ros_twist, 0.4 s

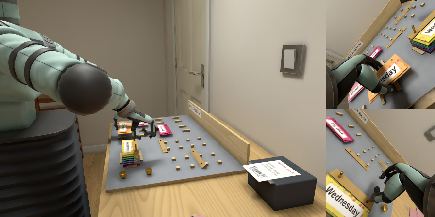R 406 -168 91, 1 1 -100, 99 -11 1, 15, tips 14 20 91, 15 59 92, 5 36 62. L 364 60 65, 0 0 -100, -99 11 0, 55, tips 13 -5 104, 18 -72 105, 4 -73 105. Base. Camera 271 -861 392, 27 93 -27, 96 -29 -4

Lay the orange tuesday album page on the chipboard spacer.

right_twist: {linear: {x: 0.122, y: -0.175, z: 0.031}, angular: {x: -0.02, y: 0.00, z: 0.02}}
right_gripper: {position: 0.015}
right_thumb: {thumb_x: 0.000, thumb_y: 0.000, thumb_z: 0.000}
right_index: {index_x: 0.000, index_y: 0.000, index_z: 0.000}
right_middle: {middle_x: 0.000, middle_y: 0.000, middle_z: 0.000}
left_twist: {linear: {x: 0.083, y: -0.188, z: 0.074}, angular: {x: 0.00, y: 0.00, z: 0.00}}
left_gripper: {position: 0.040}
left_thumb: {thumb_x: 0.000, thumb_y: 0.000, thumb_z: 0.000}
left_index: {index_x: 0.000, index_y: 0.000, index_z: 0.000}
left_middle: {middle_x: 0.000, middle_y: 0.000, middle_z: 0.000}
cmd_vel: {linear: {x: 0.000, y: 0.000}, angular: {z: 0.000}}
